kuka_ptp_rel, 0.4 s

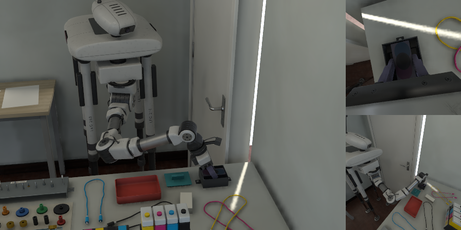R joints 25 79 -66 92 -92 87 -18, 773 262 44, 7 46 -88, 99 -14 1, 45. Torso joints 522. Camera 2091 -287 1059, -85 25 -47, 28 96 0

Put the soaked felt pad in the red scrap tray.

PTP_REL {A1 1.69, A2 4.69, A3 3.33, A4 0.58, A5 2.63, A6 2.76, A7 6.76}
GRIP(41.6)
